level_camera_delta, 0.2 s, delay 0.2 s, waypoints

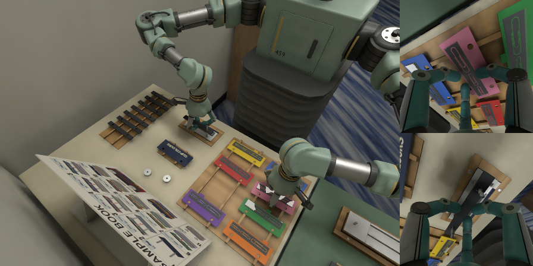R 2 669 593, 2 100 4, 62 -4 78, 20, tips 0 -19 133, 14 10 132, -14 10 131. L 256 696 319, 4 100 6, -54 7 -84, 25, tips 0 25 133, 14 -11 132, -15 -11 132. Base. Camera 708, 1 77 64, 100 -1 0

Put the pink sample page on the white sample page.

R500533500500500500486t500502499i500499500m500499500 L487438515499500500484t500495497i498504498m502504498 B500501500
